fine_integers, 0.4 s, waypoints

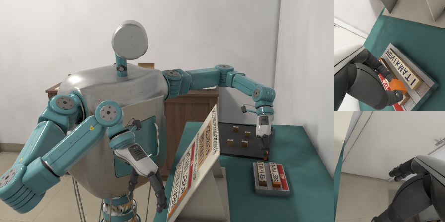R 468 -239 176, 0 0 -100, 100 0 0, 96, tips 15 -12 123, 21 106 124, 4 106 125. L 466 361 81, 17 10 -98, -46 89 1, 9, tips 15 -29 124, 15 -63 125, 7 -45 62. Base. Camera 1032 -710 650, -68 66 -32, 71 71 -3
46787,-23854,17619,-22198,-22217,-16,9600,1501,-1200,12308,2122,10562,12426,404,10632,12533,46574,36075,8145,-6956,28626,810,946,1544,-2940,12374,1525,-6280,12498,687,-4491,6222,0,0,0

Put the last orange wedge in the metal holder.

46787,-23853,17621,-22192,-22215,-23,9600,1500,-1198,12308,2123,10560,12426,403,10630,12534,49380,30823,8131,1404,29369,-139,0,1641,-4411,11912,1724,-4905,12059,686,-4494,6214,2,0,0
